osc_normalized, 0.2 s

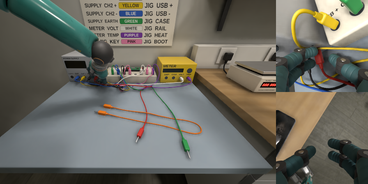R 451 -420 230, 14 -31 -94, -51 -84 20, 19, tips 0 -19 146, 12 18 147, -12 17 147. L 579 438 37, 43 63 -65, 0 -72 -69, 19, tips 0 20 146, 12 -15 145, -12 -18 146. Base. Head 24 31. Camera 190 36 264, 78 35 -52, 41 -91 0

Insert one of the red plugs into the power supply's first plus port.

[0.000, 0.000, 0.000, 0.000, 0.000, 0.000, 0.69, 0.000, 0.000, 0.000, 0.000, 0.000, 0.000, 0.000, 0.000, 0.000, 0.000, 0.000, 0.000, 0.000, 0.000, 0.000, 0.66, 0.000, 0.000, 0.000, 0.000, -0.008, 0.005, 0.000, 0.000, 0.000, 0.000, 0.000, 0.000, 0.000, 0.000]
